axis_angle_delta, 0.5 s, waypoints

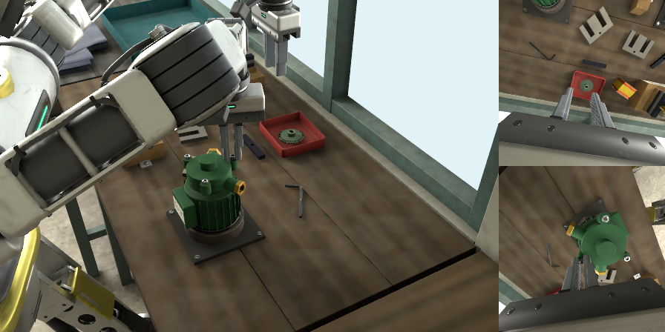R 368 124 156, 0 0 -100, -100 2 0, 8. L 475 322 216, 0 0 -100, -32 95 0, 34. Base. Camera 326 -605 679, 8 79 -60, 99 -12 -3

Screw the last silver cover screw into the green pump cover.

right position: 0.1 -0.1 -0.1; rotation: 0.00 0.00 1.00 62.9; gripper: 2.3
left position: 0.0 0.0 0.0
